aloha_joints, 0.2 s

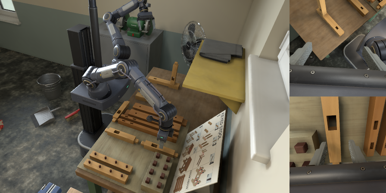R joints 1 56 -39 50 15 73 152, 611 -397 80, 1 2 -100, -3 100 2, 47. L joints -32 -49 -28 96 -16 101 -49, 194 385 377, 43 -44 -79, -71 -71 0, 110. Torso joints 469. Base. Camera 733 -1076 928, -26 74 -62, 92 38 5
[-0.558, -0.849, -0.486, 1.669, -0.284, 1.759, -0.859, 1.00, 0.015, 0.978, -0.683, 0.871, 0.264, 1.274, 2.645, 0.42, 0.469, 0.000, 0.000, 0.000]

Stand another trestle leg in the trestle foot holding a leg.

[-0.558, -0.849, -0.485, 1.669, -0.284, 1.760, -0.860, 1.00, 0.037, 1.008, -0.693, 0.812, 0.262, 1.297, 2.671, 0.42, 0.469, 0.000, 0.000, 0.000]
